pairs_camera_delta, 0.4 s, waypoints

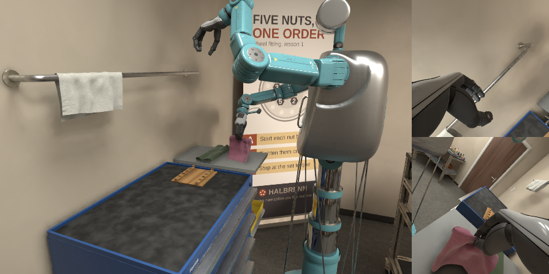R 187 6 1455, -3 99 16, -40 13 -91, 0, tips 15 44 122, 21 57 125, 4 55 124. L -4 -352 1088, -26 89 38, 84 40 -37, 36, tips 15 -21 124, 21 -72 125, 4 -73 125. Base. Camera 1439, -1 -97 -24

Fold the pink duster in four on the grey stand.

R: position x=+5 y=-32 z=+2 rotation rx=-2.8 ry=-0.3 rz=+1.3 thumb thumb_x=+2 thumb_y=+19 thumb_z=-9 index index_x=-1 index_y=-16 index_z=-6 middle middle_x=+0 middle_y=-5 middle_z=-2 | L: position x=-1 y=+0 z=+0 rotation rx=+0.5 ry=+0.1 rz=+0.5 grip=+1 thumb thumb_x=+0 thumb_y=+0 thumb_z=+0 | base forward=+0 left=+1 turn_left=+0.0
